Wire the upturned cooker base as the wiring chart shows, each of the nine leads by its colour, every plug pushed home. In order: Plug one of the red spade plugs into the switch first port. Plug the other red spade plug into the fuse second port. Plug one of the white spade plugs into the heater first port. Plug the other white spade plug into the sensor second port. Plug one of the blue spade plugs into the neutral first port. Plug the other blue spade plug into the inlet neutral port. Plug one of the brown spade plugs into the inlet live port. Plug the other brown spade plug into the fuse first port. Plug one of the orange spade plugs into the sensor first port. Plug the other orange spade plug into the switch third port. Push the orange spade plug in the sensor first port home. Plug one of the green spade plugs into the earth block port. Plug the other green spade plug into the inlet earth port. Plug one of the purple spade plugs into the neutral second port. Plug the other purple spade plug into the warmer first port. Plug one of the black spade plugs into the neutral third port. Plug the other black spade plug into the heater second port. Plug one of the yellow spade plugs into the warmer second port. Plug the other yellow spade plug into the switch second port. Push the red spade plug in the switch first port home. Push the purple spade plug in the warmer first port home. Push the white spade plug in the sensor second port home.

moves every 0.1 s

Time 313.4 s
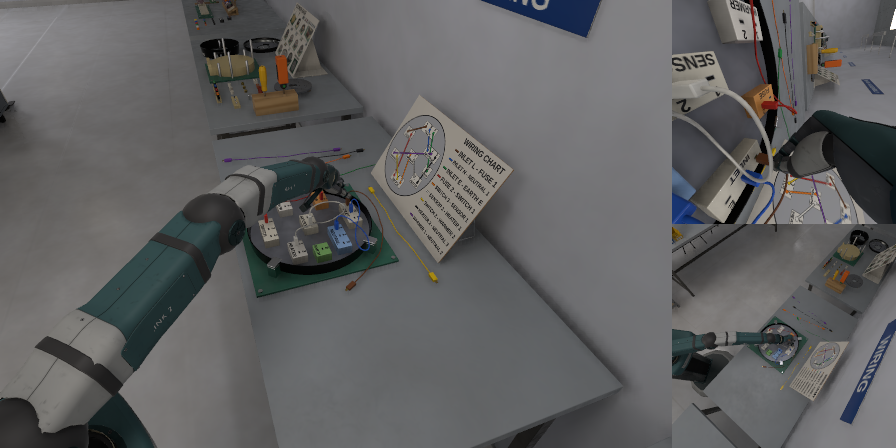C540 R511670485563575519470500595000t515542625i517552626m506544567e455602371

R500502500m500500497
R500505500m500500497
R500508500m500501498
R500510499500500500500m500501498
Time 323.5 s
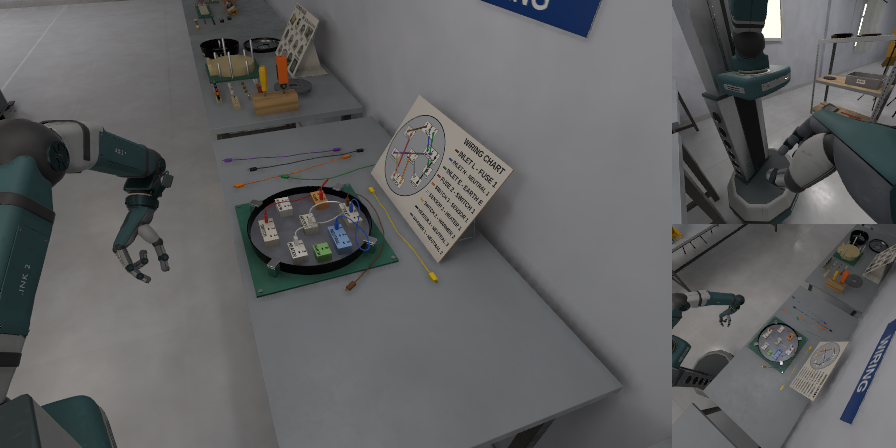C540 R408654395551574457435500424014t515526624i515567625m506544574e400568367

B500500512
B501500504
R501500500 B505500495
B512500486
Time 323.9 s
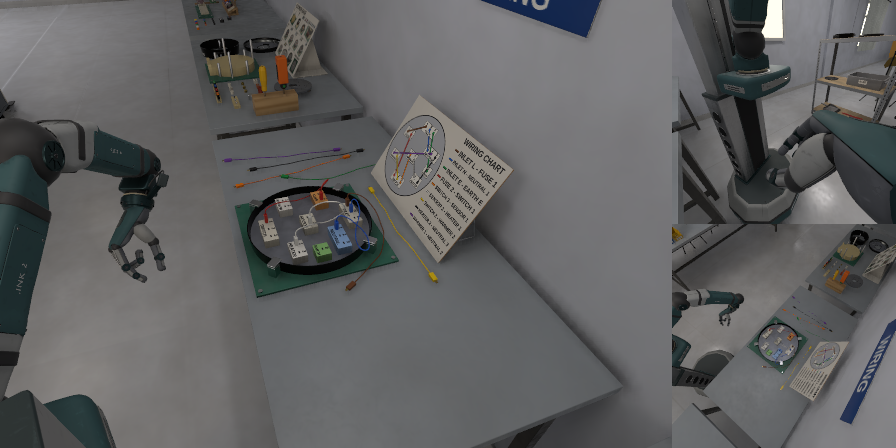C540 R407654396551574457436500423014t515526624i515567625m506544574e398568367

B521500478
R500500501 B529499470
B536499462
R501500500 B543498455
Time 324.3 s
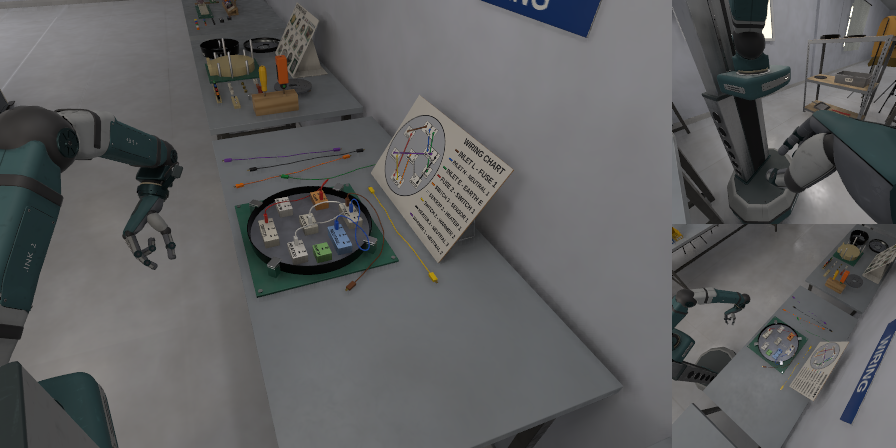C540 R410654406547574452429500430014t515526624i515567625m506544574e399568376

R501500500500500500500 B550498449
B556497443
B561496438
B565496432
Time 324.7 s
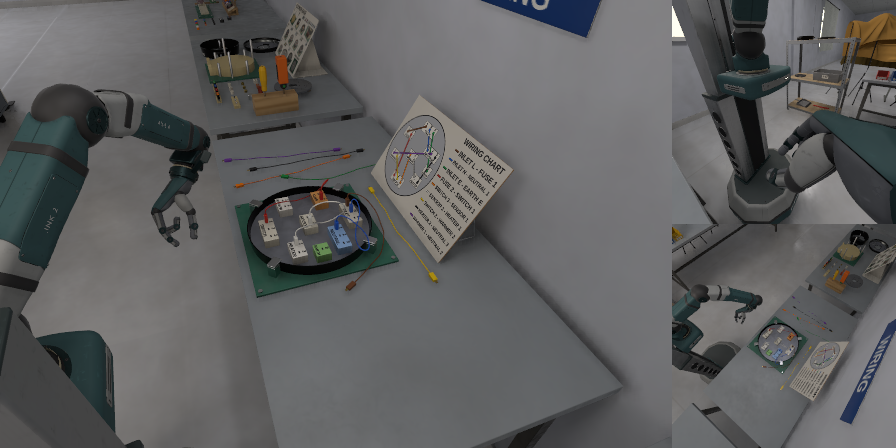C540 R418654423538574445418500443014t515526624i515567625m506544574e402568395

B569495430
B572495427
B574495425
B576495424
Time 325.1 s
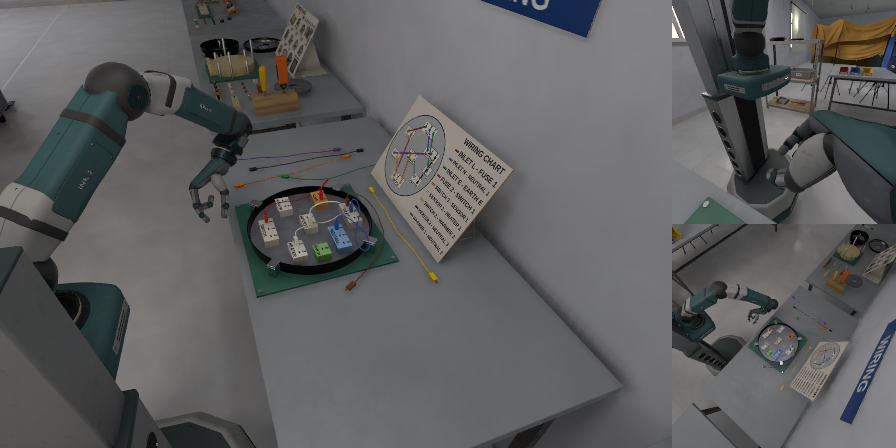C540 R432654444526574438408500462014t515526624i515567625m506544574e410568419

R501500500 B576494422
B575494423
B574494425
B571495429
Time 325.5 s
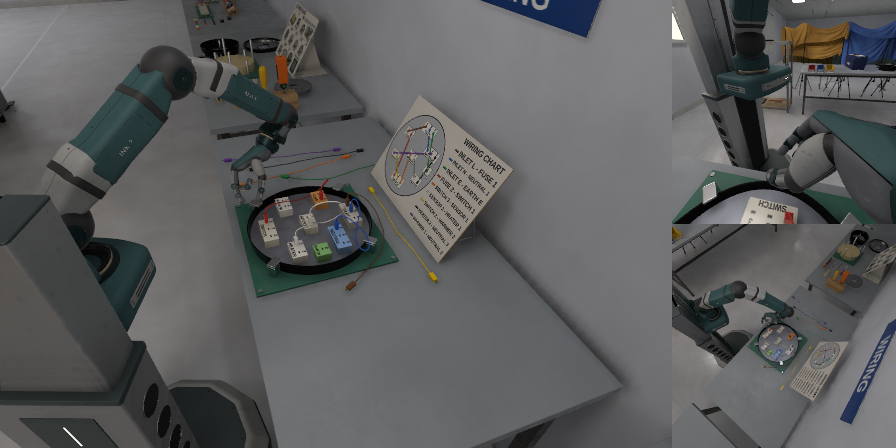C540 R450654461511574434401500483014t515526624i515567625m506544574e424568442

B568495432
B564496436
B559496441
B553497446
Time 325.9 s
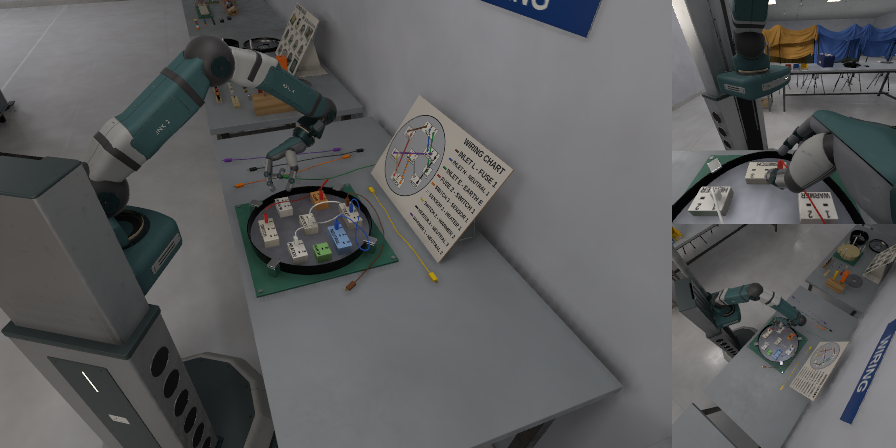C540 R468654473499574433400500502014t515526624i515567625m506544574e439568460

B547497452
B541498459
R499500500 B534498467
B526498475
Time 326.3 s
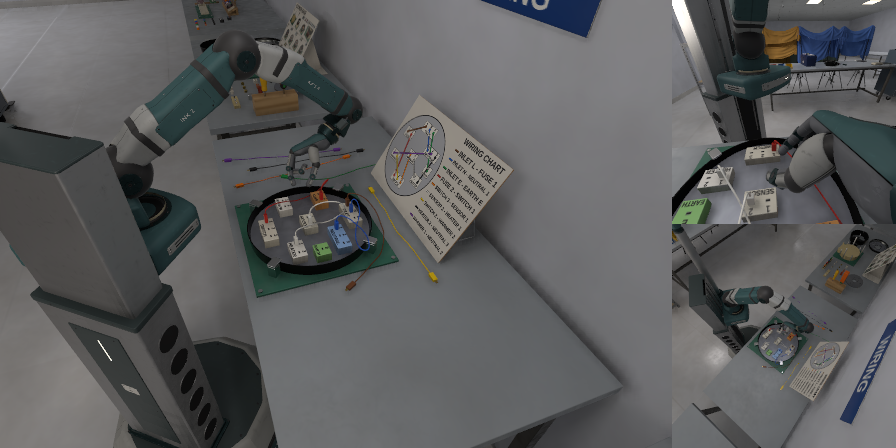C540 R481654478491574434401500513014t515526624i515567625m506544574e451568469

B517499483
R499499500 B509499492
hold
hold
